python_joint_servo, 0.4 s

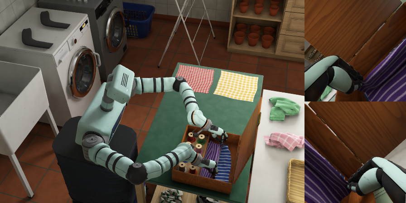R joints 114 54 -97 95 -158 67 -107, 708 -108 74, 34 1 -94, 94 -1 34, 0, tips 12 30 104, 17 37 104, 3 36 104. L joints 94 49 -67 93 57 -83 98, 710 98 76, 34 0 -94, -94 0 -34, 0, tips 10 -32 103, 19 -40 105, 4 -47 104. Torso joints 113. Base. Camera 790 -1134 1550, -25 67 -69, 95 30 -5
right.servo_j([1.990, 0.938, -1.686, 1.662, -2.754, 1.173, -1.863])
right.gripper.move(0.000)
right.move_thumb(0.012, 0.030, 0.104)
right.move_index(0.017, 0.037, 0.104)
right.move_middle(0.003, 0.036, 0.104)
left.servo_j([1.641, 0.855, -1.161, 1.632, 0.988, -1.447, 1.702])
left.gripper.move(0.000)
left.move_thumb(0.010, -0.032, 0.103)
left.move_index(0.019, -0.040, 0.105)
left.move_middle(0.004, -0.047, 0.104)
torso.move(0.113)
base.move(0.000, 0.000, 0.000)

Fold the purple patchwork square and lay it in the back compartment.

right.servo_j([1.985, 0.933, -1.685, 1.650, -2.754, 1.165, -1.863])
right.move_thumb(0.015, 0.045, 0.099)
right.move_index(0.016, 0.028, 0.099)
right.move_middle(0.004, 0.033, 0.102)
left.servo_j([1.639, 0.852, -1.162, 1.625, 0.984, -1.441, 1.699])
left.move_thumb(0.014, -0.046, 0.098)
left.move_index(0.016, -0.028, 0.099)
left.move_middle(0.003, -0.046, 0.103)
